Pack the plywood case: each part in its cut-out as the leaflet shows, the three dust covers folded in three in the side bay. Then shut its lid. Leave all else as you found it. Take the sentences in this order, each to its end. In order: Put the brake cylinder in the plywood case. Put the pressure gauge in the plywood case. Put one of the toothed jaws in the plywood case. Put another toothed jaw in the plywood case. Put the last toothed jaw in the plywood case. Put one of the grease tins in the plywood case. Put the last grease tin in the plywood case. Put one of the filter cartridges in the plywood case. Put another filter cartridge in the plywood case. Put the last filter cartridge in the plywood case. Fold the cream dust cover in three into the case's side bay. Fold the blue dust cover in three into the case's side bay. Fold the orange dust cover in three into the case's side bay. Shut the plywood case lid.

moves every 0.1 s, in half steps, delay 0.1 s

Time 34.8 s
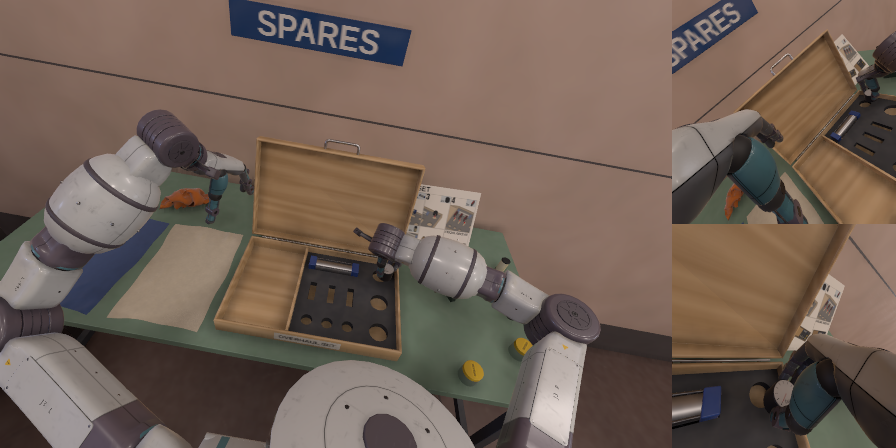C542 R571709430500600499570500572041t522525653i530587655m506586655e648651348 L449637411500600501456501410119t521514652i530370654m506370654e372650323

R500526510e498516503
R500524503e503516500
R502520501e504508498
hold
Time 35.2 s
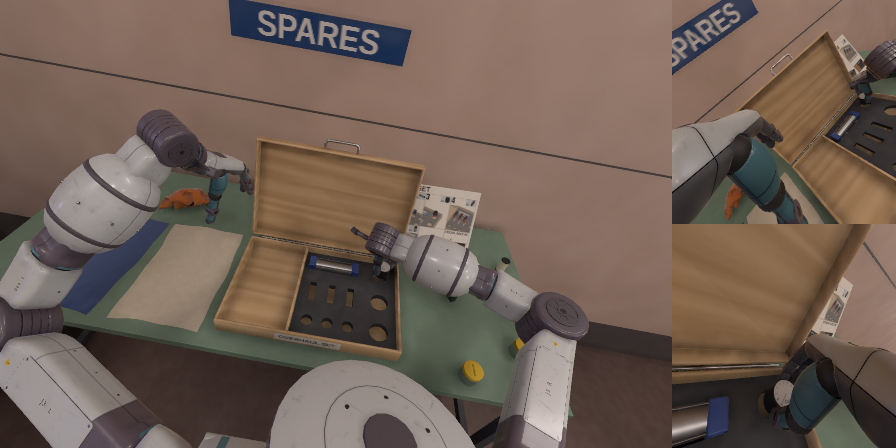C542 R571713432500600500570500572041t522525653i530587655m506586655e648653348 L449637411500600501456501410119t521514652i530370654m506370654e372650323

R500502500
hold
hold
R497500500t500519496
R494502501
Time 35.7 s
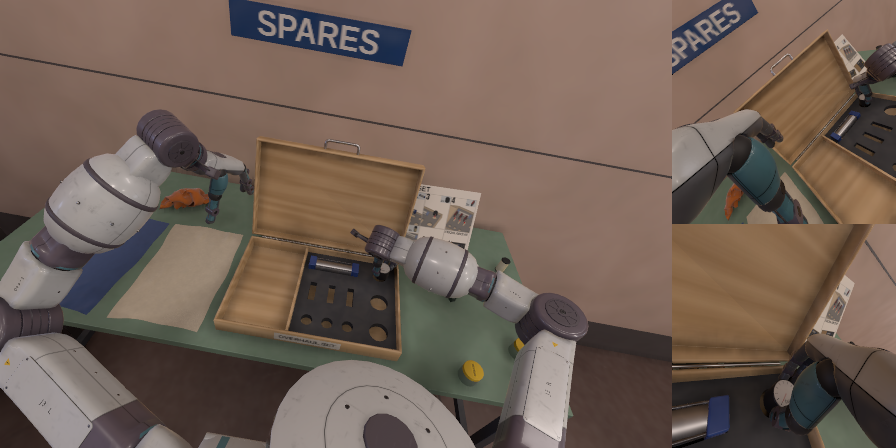C542 R571715432500600500570500572041t522525653i530587655m506586655e648653348 L449637411500600501456501410119t521514652i530370654m506370654e372650323

R494504501
R497504500
R498506499
R500506500
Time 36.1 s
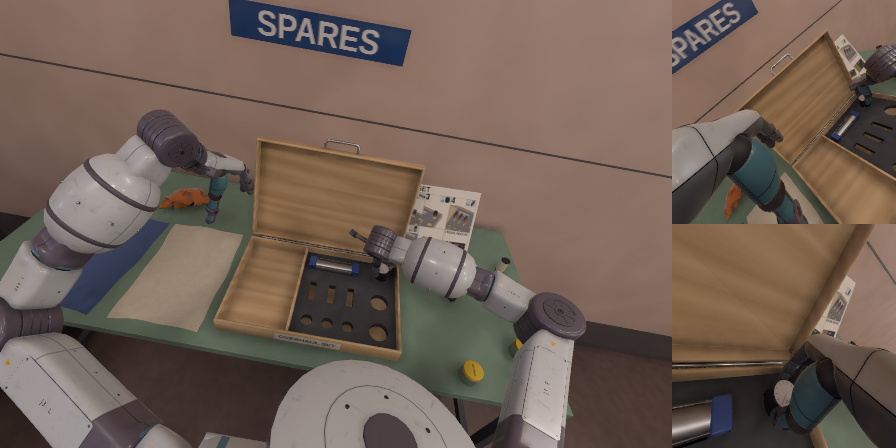C542 R570715432500600500570500572041t521525653i530587655m506586655e647654349 L449637411500600501456501410119t521514652i530370654m506370654e372650323

R500508500
R500506500
R500504500
hold
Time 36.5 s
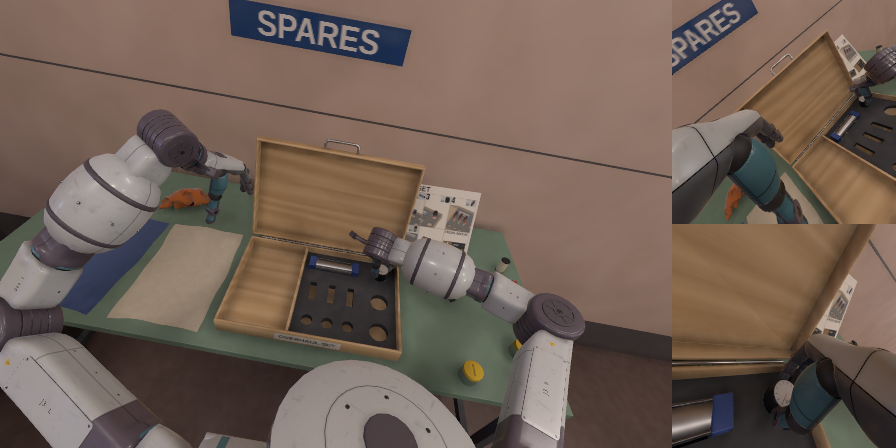C542 R570717432500600500569500572041t521525653i530587655m506586655e647655349 L449637411500600501456501410119t521514652i530370654m506370654e372650323

hold
R500504500
R500508500
R500510500
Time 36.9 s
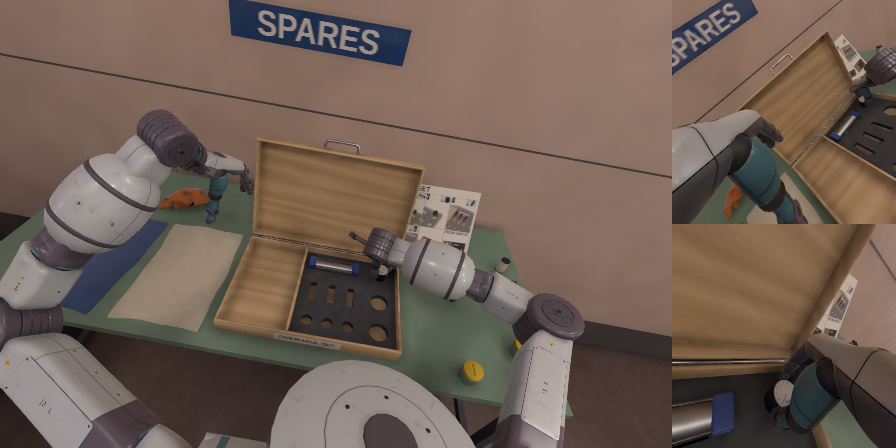C542 R570718432500600500570500572041t521525653i530587655m506586655e647655349 L449637411500600501456501410119t521514652i530370654m506370654e372650323

R500510500
R500510500
R500508500
Rt502518496
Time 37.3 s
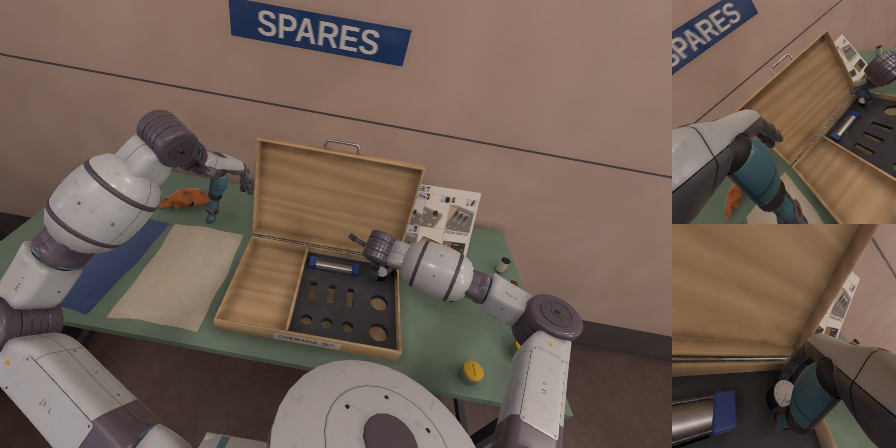C542 R570720432500600500570500572041t521525653i530587655m506586655e647656349 L449637411500600501456501410119t521514652i530370654m506370654e372650323

R501502498
hold
hold
Rt501514498i500491499m500495499
Rt500505500i500497500m500498500
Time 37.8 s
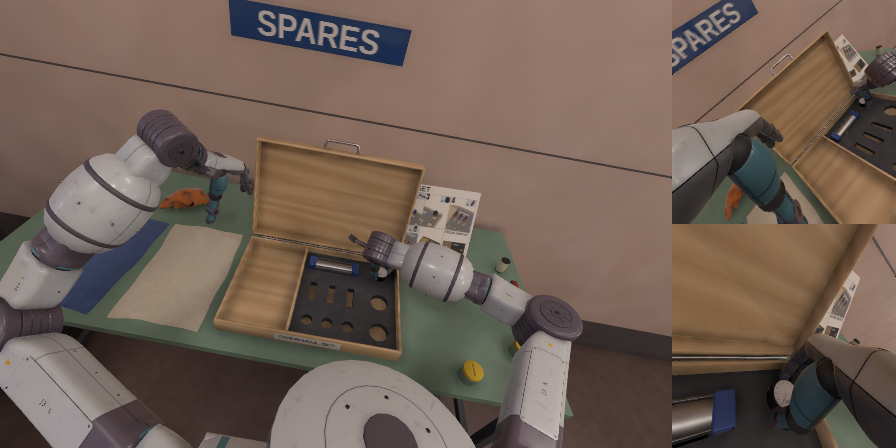C542 R570721432500600500570500572041t521525653i530587655m506586655e647656349 L449637411500600501456501410119t521514652i530370654m506370654e372650323

Rt500499500i500501500m500501500
hold
hold
Rt500499500i500501500m500501500
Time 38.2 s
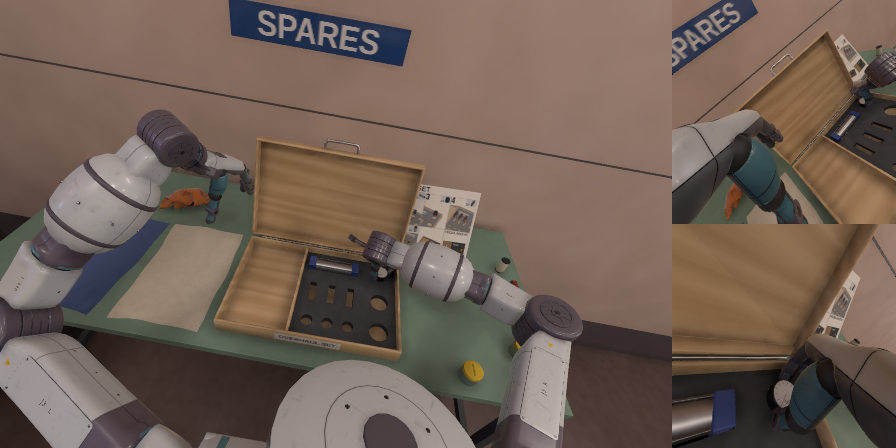C542 R570721432500600500570500572045t521523653i530589655m506588655e647656349 L449637411500600501456501410119t521514652i530370654m506370654e372650323

Rt500498500i500503500m500503500
Rt500496500i500505500m500505500
Ri500503500m500503500
Rt500499500i500502500m500504500
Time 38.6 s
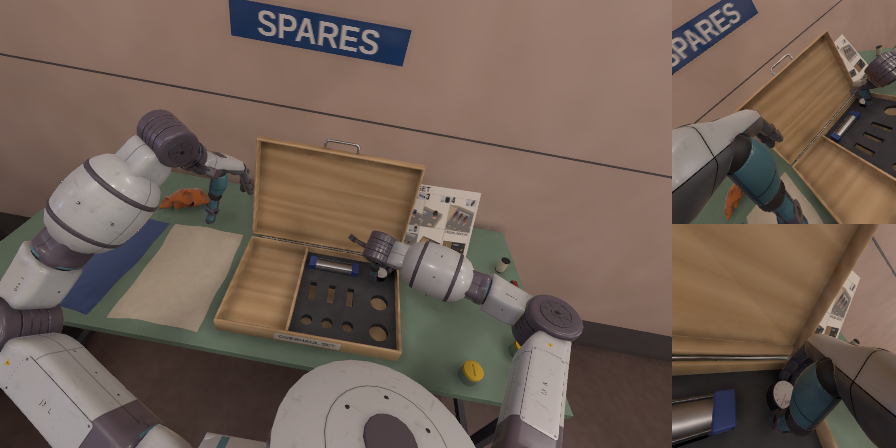C542 R570720432500600500570500572051t521520653i530593655m506591655e647656349 L449637411500600501456501410119t521514652i530370654m506370654e372650323

Rt500502500
hold
R498500499
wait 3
R500488500t500501500i500499500m500499500
R498474499
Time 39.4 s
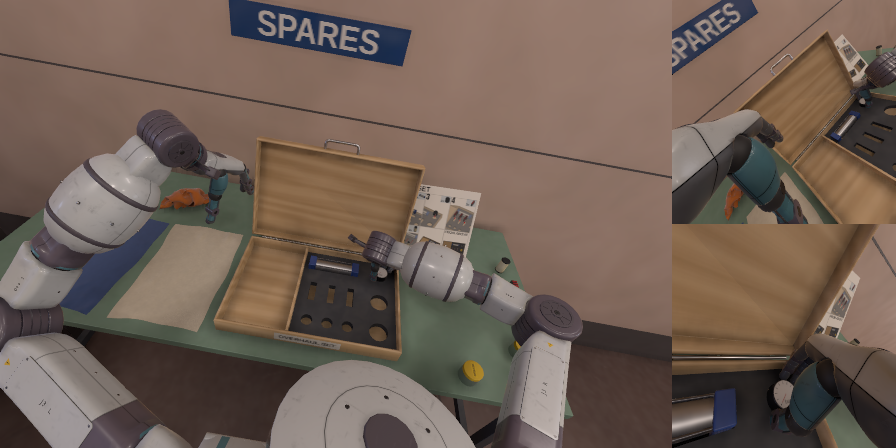C542 R570720432500600500570500572052t521522653i530594655m505594655e647656349 L449637411500600501456501410119t521514652i530370654m506370654e372650323

R498466499
R498464496
R502454484
R508446471500502500500
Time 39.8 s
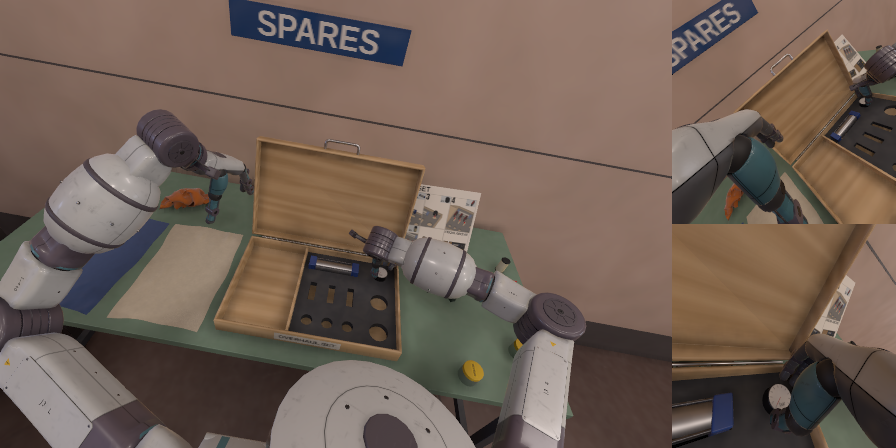C542 R570713431500600500570500572050t521522653i530593655m505594655e648652348 L449637411500600501456501410119t521514652i530370654m506370654e372650323

R534460473500508500500
R561484480499512502500
R577500486499516502500
R578502487500518500500
